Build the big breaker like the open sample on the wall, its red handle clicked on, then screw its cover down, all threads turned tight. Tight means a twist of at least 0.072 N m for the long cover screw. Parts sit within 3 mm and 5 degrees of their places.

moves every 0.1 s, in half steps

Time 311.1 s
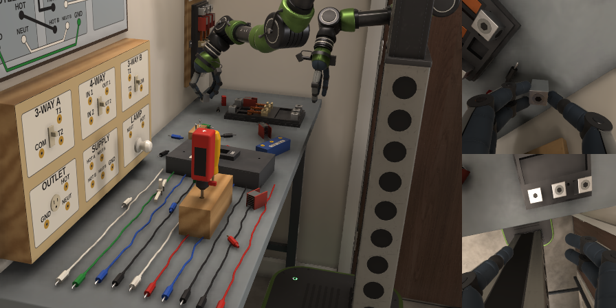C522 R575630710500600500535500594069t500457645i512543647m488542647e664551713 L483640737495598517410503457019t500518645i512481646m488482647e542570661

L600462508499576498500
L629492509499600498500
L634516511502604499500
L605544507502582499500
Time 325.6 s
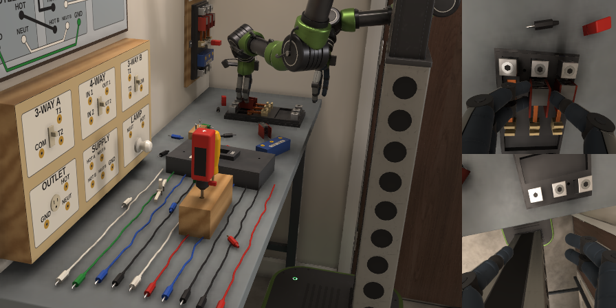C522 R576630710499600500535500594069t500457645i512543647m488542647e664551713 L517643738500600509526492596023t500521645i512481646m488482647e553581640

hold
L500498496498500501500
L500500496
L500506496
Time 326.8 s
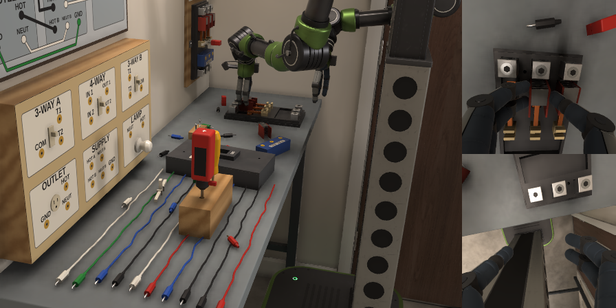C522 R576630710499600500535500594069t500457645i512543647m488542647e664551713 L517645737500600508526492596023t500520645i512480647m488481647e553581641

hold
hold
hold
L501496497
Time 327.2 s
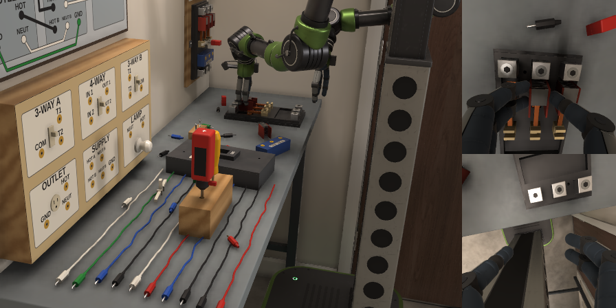C522 R576630710499600500535500594069t500457645i512543647m488542647e664551713 L517645737500600508526493596023t500520645i512480647m488481647e553581641

L501494497
L499490498499500498500i500508497
L499492498497502495500
L500496500498504492500
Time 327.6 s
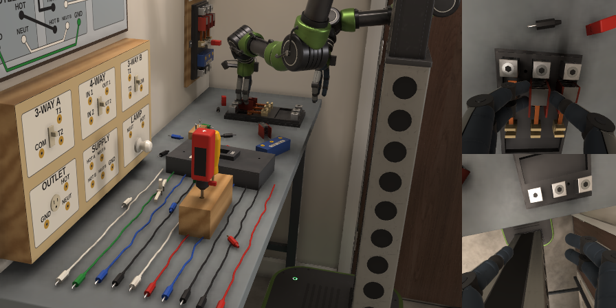C522 R576630710499600500535500594069t500457645i512543647m488542647e664551713 L517644737500600507526493596023t500521645i512481647m488481647e553581641

L502502499
L502506499498502497500
L502506499499500498500
L500508500
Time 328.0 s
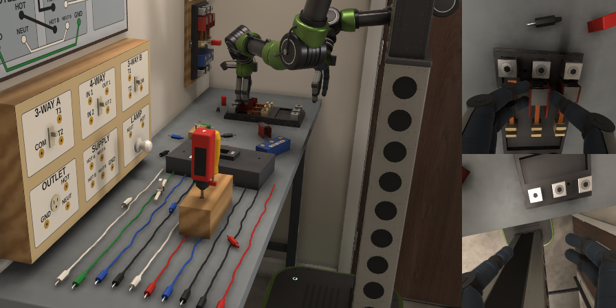C522 R576630710499600500535500594069t500457645i512543647m488542647e664551713 L517645737504600506527493596023t500521645i512481647m488481647e552580642

L499508498
L499506498
hold
hold
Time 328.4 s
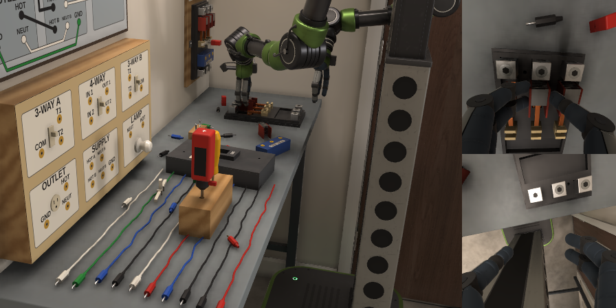C522 R576630710499600500535500594069t500457645i512543647m488542647e664551713 L517646737504600506527493596023t500521645i512481647m488481647e552580643

hold
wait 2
L502500496
hold
hold
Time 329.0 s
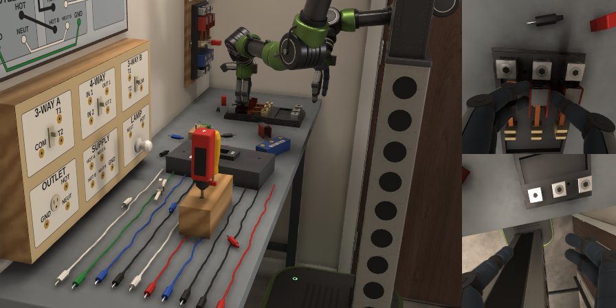C522 R576630710499600500535500594069t500457645i512543647m488542647e664551713 L517646737504600506527493596023t500521645i512481647m488481647e552580642

L501498497
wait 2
Rt500502500i500499500m500499500 L501500497t500496499i500504499m500505499
Rt500506500i500496500m500496500 L501502497t500499500i500501500m500501500
Rt500502500i500499500m500499500 Lt500501500i500499500m500499500
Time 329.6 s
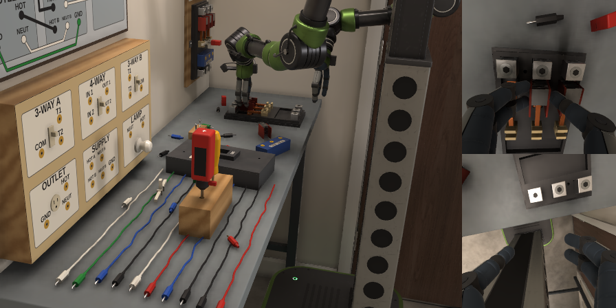C522 R576630710499600500535500594064t500460645i512541647m488541647e664551713 L517646737504600506527493596024t500522645i512480647m488481648e552580642

Rt500505500i500496500m500496500 Lt500502500i500497500m500497500
Rt500498500i500499500m500500499 Lt500503500i500496500m500496500
Ri500500499 L501494497t500507500i500493500m500491500
Ri500501500m500501500 L501474497t500518500i500485500m500484499
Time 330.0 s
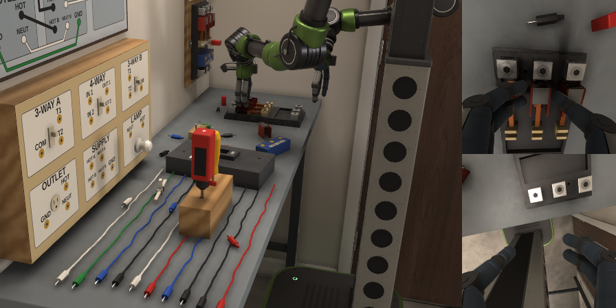C522 R576630710499600500535500594064t500459645i512540646m488540646e664551713 L517646737504600506527493596034t500526645i512475647m488475648e552580642

R499496498 L504452491t500529499i500479500m500478499
R493478504 L510436459499506503500t500532498i500474499m500474499
R481460511502500499500 L519438419499512503500t500527499i500472499m500473499
R448454531504500495500 L528454379497516502500t500523501i500474500m500475500
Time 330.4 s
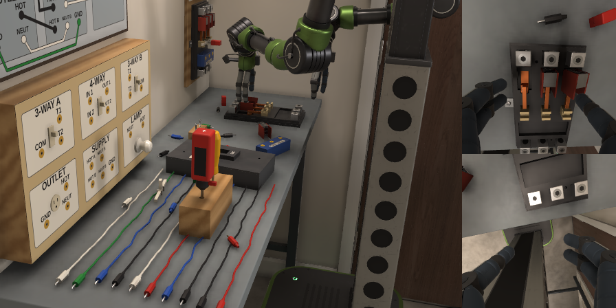C522 R574627711500600500535500594065t500458645i512541647m488540647e663552711 L519637730503600506531494595099t500561645i512445647m488445647e555582637

R413460550508498493500 L533472357497518502500i500477500m500478500
R385476569509498492500 L535490348497520502500t500511501m500485500
R374490582511498491500 L534500347497520502500t500505500i500493499
R372502590 L535506348497520502500
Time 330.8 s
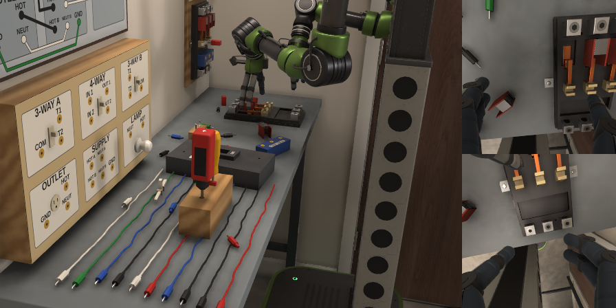C522 R556623722504600505534494594065t500458645i512541647m488540647e644568707 L524634705502600504541495591126t500575646i512427647m488426647e565585619

R375508595 L535508348495520503500
R380512600499502503500 L537510347495520503500
R387516603497502507500 L537510347495520503500
R391524602494504510500 L540512348495520503500
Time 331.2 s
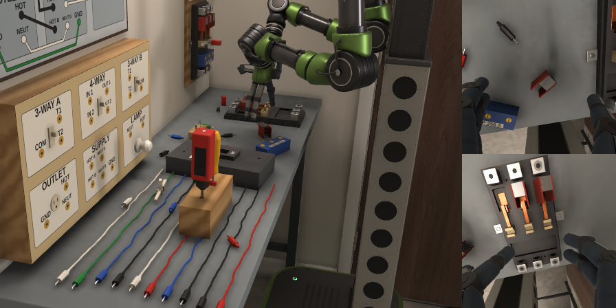C522 R536625739503600504535495594065t500458645i512541647m488540647e618580711 L530636680500600502551498586126t500575646i512426646m488426647e579583604

R400532597493504511500 L538516349495520503500
R422542577493502509500 L537522352494520501500
R447548552497502507500 L534528361496520500500
R474538527 L528538390496516500500
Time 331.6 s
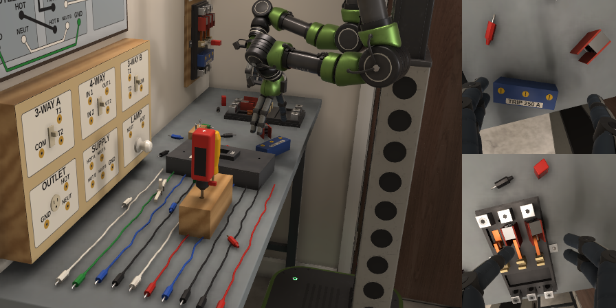C522 R523632751499600501536500593065t500458645i512541647m488540647e602584718 L535639656500600500560500580126t500575646i512426646m488426647e597577597

L520544425
R499506503501500502500 L513536460
R502500499 L506522483498502501500
hold
